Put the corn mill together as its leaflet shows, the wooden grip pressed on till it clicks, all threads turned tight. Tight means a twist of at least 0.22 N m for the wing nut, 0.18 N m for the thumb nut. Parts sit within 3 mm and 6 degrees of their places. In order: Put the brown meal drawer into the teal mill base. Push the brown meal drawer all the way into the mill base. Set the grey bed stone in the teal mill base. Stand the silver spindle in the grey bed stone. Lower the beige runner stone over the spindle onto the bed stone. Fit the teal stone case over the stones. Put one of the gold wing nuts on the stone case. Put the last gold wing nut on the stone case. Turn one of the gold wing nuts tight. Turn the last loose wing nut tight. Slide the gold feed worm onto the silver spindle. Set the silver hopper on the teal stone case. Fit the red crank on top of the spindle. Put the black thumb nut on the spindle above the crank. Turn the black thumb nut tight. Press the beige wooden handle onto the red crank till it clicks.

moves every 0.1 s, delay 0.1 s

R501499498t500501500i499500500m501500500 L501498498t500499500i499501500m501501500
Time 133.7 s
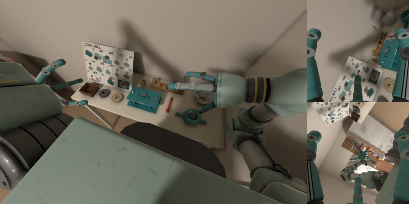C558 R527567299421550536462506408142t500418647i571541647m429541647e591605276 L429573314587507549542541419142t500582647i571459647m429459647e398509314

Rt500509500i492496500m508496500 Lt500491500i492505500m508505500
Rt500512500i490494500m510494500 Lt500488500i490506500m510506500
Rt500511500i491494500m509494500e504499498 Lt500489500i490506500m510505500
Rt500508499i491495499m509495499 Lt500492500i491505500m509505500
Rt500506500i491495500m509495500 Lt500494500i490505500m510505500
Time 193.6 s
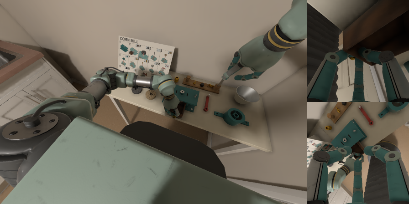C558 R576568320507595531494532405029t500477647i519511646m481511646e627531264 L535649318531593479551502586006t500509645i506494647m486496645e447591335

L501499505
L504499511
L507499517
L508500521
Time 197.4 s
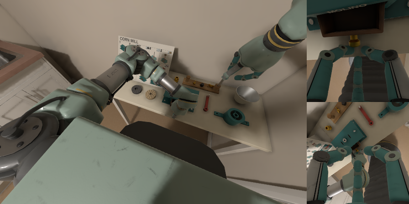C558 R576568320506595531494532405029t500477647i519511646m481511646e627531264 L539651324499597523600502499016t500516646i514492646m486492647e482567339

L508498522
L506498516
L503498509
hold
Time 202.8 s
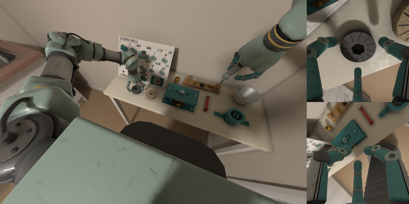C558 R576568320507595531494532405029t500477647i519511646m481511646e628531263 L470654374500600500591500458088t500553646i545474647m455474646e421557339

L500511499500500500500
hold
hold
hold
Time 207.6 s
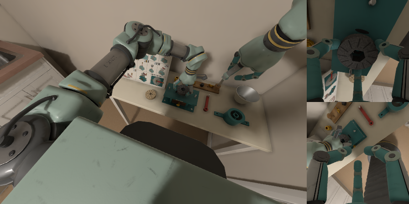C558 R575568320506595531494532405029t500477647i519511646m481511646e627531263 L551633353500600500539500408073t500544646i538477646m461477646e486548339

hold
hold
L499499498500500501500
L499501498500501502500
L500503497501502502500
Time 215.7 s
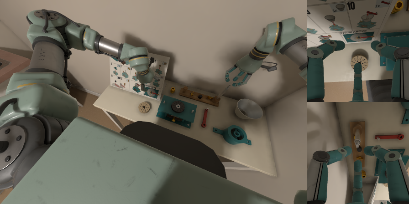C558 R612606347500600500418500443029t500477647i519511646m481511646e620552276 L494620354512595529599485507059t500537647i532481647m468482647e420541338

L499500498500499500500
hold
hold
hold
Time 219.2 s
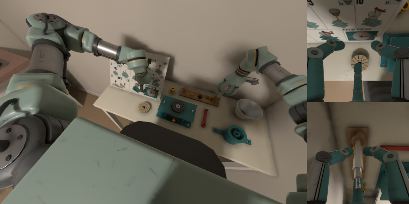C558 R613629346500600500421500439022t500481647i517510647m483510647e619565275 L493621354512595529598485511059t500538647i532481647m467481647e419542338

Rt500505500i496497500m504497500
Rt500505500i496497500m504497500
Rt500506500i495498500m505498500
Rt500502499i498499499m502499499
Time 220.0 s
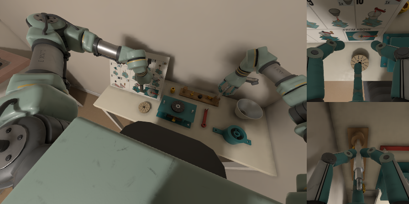C558 R613629346500600500421500439009t500489646i511507646m489506646e619565275 L493621354512595529598485511059t500538647i532481647m467481647e419542338

R500493498i466480469
R500485498
R500476498
R499469499e499485504
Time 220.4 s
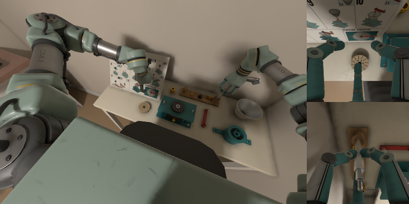C558 R613627346500600500421500439008t500490645i511507646m489507646e619564275 L493621354512595529598485511059t500538647i532481647m467481647e419542338

R492466496e500486503
R480467493
R463472487
R446477483
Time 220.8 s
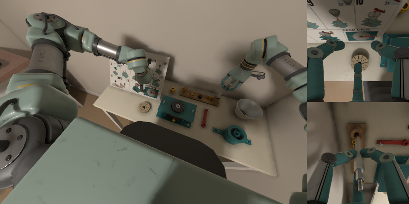C558 R608616345500600500421500439008t500490645i511507646m489507646e620559275 L493621354512595529598485511059t500538647i532481647m467481647e419542338

R434482479
R427485477499500501500
R425486476
R425486476
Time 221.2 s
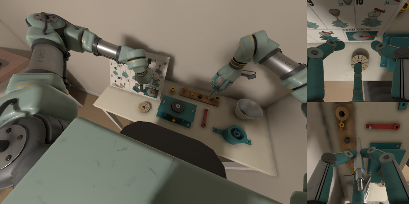C558 R589611340500600500421500439008t500490645i511507646m489507646e620558275 L493621354512595529598485511059t500538647i532481647m467481647e419542338

R425486476
R426486476
R426486476
R425486476e463506528
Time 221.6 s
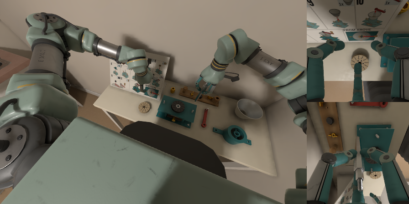C558 R562607331500600500421500439008t500490645i511507646m489507646e612559283 L493621354512595529598485511059t500538647i532481647m467481647e419542338

R433491478e463507526
R446499482
R465503488
R482503493
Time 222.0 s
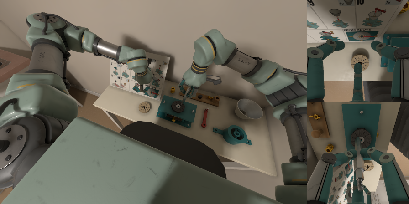C558 R543606326500600500421500439008t500490645i511507646m489507646e602561290 L493621354512595529598484511059t500538647i532481647m467481647e420542338

R494501496
hold
hold
hold
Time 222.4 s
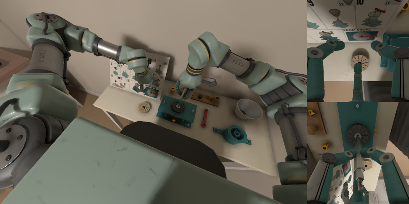C558 R541607325500600500421500439008t500490645i511507646m489507646e601562291 L493621354512595529598485511059t500538647i532481647m467481647e419542338

hold
R500500499499500500500
R500502500498500500500
R501504500
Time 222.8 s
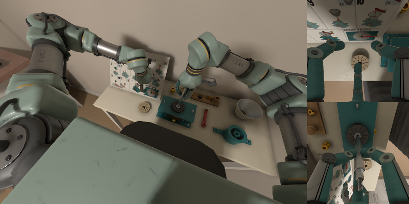C558 R541607325500600499421499439008t500490645i511507646m489507646e601562291 L493621354512595529598485511059t500538647i532481647m467481647e419542338

R501505500t500526482m534480469
R501505499
R500505499
R500505498
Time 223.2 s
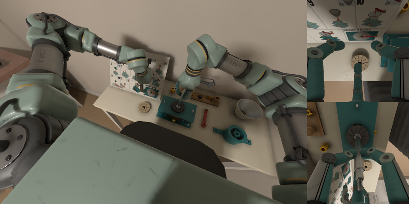C558 R541609326500600498421498439008t500490645i511507646m489507645e600563291 L493621354512595529598485511059t500538647i532481647m467481647e419542338

R500505498
R501505498
R501506499
R501506499
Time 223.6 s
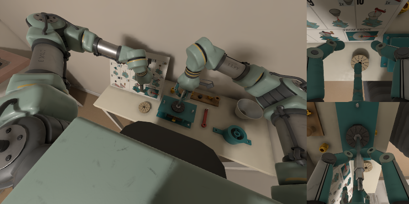C558 R541612326500600498421498439008t500490645i511507646m489507645e600565291 L493621354512595529598485511059t500538647i532481647m467481647e419542338

R501505498
R500503498
hold
hold
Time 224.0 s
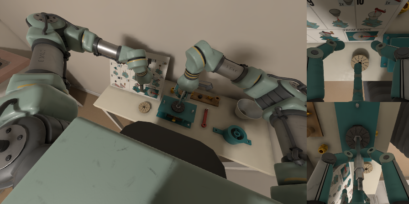C558 R541613326500600498421498439008t500490645i511507646m489507645e600566290 L493621354512595529598485511059t500538647i532481647m467481647e419542338

Rt500520487i472484478m527484479 L495506494497491494500
R501499499t500507496i489494494m510494494 L489514489493482487500
Rt500499500i501500500m499500500 L483524484488472480500
R500497499t500498500i502501500m498501500 L479528481484466476500
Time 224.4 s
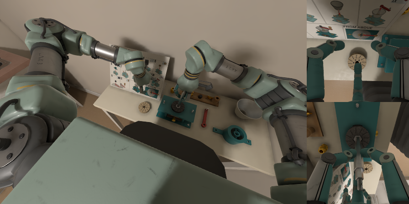C558 R541613326500600498421498439010t500489646i512507646m488507646e600566290 L491623352516595527595478523059t500538647i532481647m467481647e416545337

R500487498t500497500i503502500m498502500 L477531480481463475500
R500475498t500497500i503502500m497502500 L477532480480463476500
R501461498t500491500i507504500m494504500 L482534484483470482500
R501453498i505503500 L488533488488479488500
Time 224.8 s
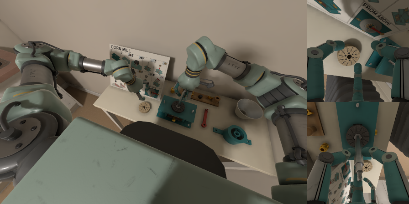C558 R541607326500600498421498439019t500484646i516509646m484509646e601562291 L484635345534593516566464566059t500538647i532481647m467481647e397560325

R502448499501500500500 L495524493
R506447499503499500500t500497501 L498513496497495497500
R521451502514494499500
R538456505525488498500e539479474
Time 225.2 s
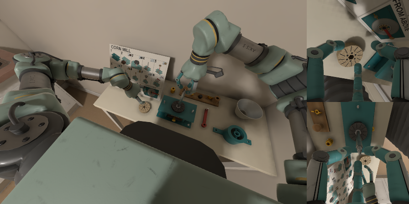C558 R542593326500600500421500438029t500477646i519511646m480512646e601552292 L483642344538591514557465574059t500538647i532481647m467481647e395564323

R555460509529482496500
R566461512525480494500
R572462515516479491500
R572462517508479489500
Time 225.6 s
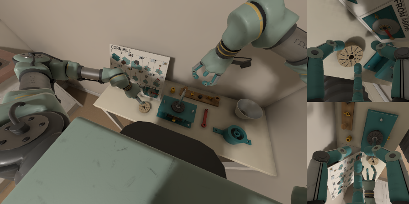C558 R562579331502595530437525426030t500477647i519512646m480512646e618543278 L482642344538591514557465575059t500538647i532481647m467481647e395564323

R565466516503481488500
R555470513501483489500
R536480508
R519488503500494496500
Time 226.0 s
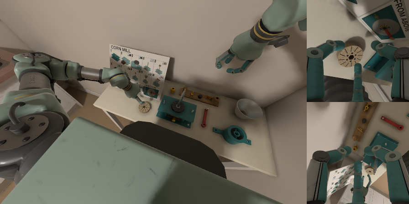C558 R579570336506594533454532417030t500477647i519512646m480512646e624536271 L482642344538591514557465575059t500538647i532481647m467481647e395564323

hold
hold
hold
hold
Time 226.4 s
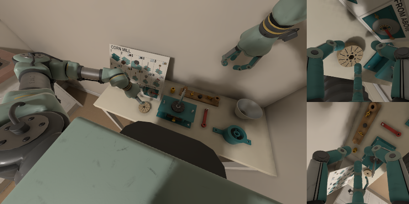C558 R582568337507594533458533416030t500477647i519512646m480512646e625533269 L482642344538591514557465575059t500538647i532481647m467481647e395564323

hold
hold
L502498498
R501499498
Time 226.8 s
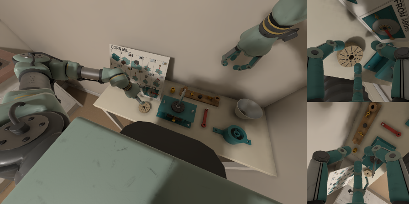C558 R582568337508594533458533416030t500477647i519512646m480512646e625533269 L482642344538591514557465575059t500538647i532481647m467481647e395564323

hold
hold
hold
hold
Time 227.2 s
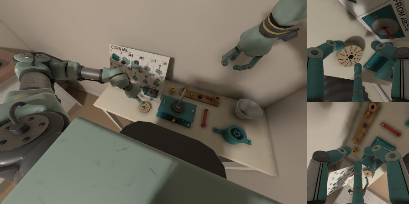C558 R583568337508594533458533416030t500477647i519512646m480512646e625533269 L483642344538591514557465575059t500538647i532481647m467481647e395564323

Lt500490500i492505500m489493500
Lt500485502i492505503m481489501
Lt500485501i492505502m481489500
Lt500484499i490506501m480489498
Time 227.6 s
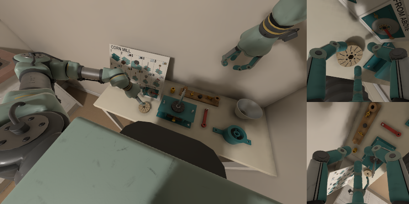C558 R583568337508594533458533416030t500477647i519512646m480512646e625533268 L483642344538591514557465575057t500527648i527484648m456474648e395564323

Li487507498m480489496
Li488507498m481489495
Lm485491496
Lt500499500m489493497
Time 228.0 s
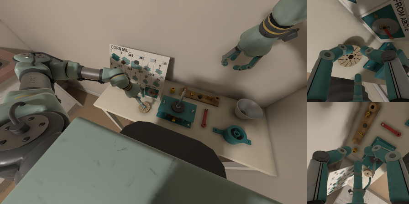C558 R583568337508594533458533416030t500477647i519512646m480512646e625533268 L483642344538591514557465575056t500514647i514492648m433462644e395564323

Lm492495497
Lm492495497
Lm493496497
Lm494496498
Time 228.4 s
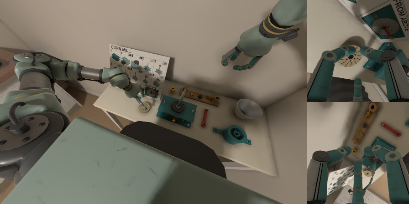C558 R583568337508594533458533416030t500477647i519512646m480512646e625533268 L483642344538591514557465575063t500514647i512493647m421454640e395564323

Lm494497497
Lm494497497
Lm495497497
hold
L500505498
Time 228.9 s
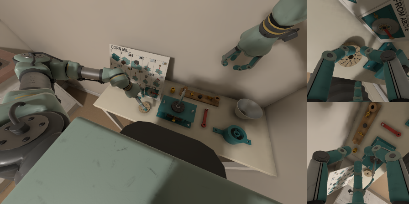C558 R583568337508594533458533416030t500477647i519512646m480512646e625533268 L483642344538591514557465575069t500514647i512493647m413450637e395564323

L500515498e506505504
L501525498
L501529498
L501528497
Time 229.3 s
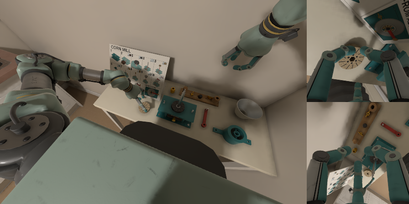C558 R583568337508594533458533416030t500477647i519512646m480512646e625533269 L483646344538591514557465575069t500514647i512493647m413449636e396565323

L501524496
L501518496
L501510496
R500499498
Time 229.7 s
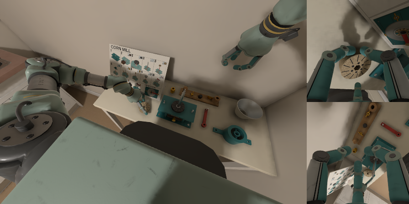C558 R583568337508594533458533416030t500477647i519512646m480512646e625533268 L483655343538591514557465575069t500514647i512493647m413449636e398570324

hold
hold
Lm520512511
Lm527516511
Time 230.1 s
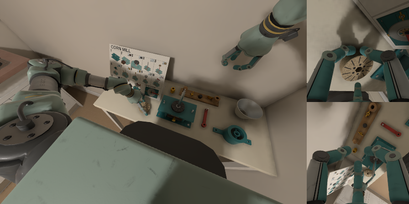C558 R583568337508594533458533416030t500477647i519512646m480512646e625533269 L483655343538591514557465575069t500514647i512493647m413449636e398570324

hold
Lt500499500i498501500m509505504
Lt500488494i485507492m514508506
Lt500478488i474512482m530518508
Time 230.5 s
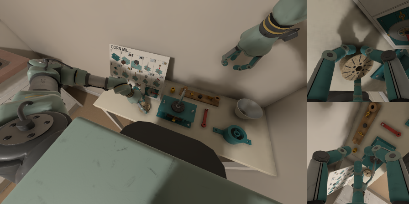C558 R583568337508594533458533416030t500477647i519512646m480512646e625533269 L483655343538591514557465575058t500515647i513495647m429458644e398570324

L500498499t500473483i468516474m544526506
L501491498t500477485i473511479m547528506
L502480498t500479486i475508482m548529505
L509461497m544529506
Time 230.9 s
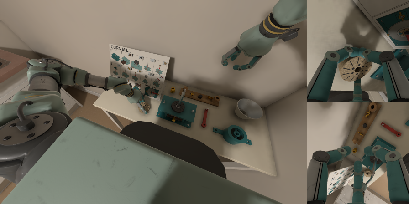C558 R582568337508594533458533416030t500477647i519512646m480512646e625533268 L483654343538591514557465575050t500509645i506500643m428457644e398570323

L516444496i475507483e504475509
L523431495
L526426495i475506483m543530506
L528424494
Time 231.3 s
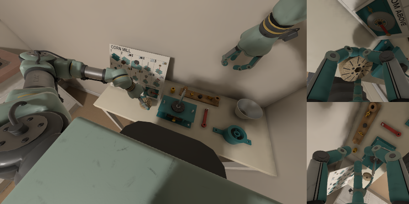C558 R583568337508594533458533416030t500477647i519512646m480512646e625533268 L488638342538591514557465575050t500509645i506500643m427458644e398564325

L529424494500501500500
L530424493t500480487i475505483m543528506e524463519
Re499500501 L531425493e528461519
L535426493e533458519
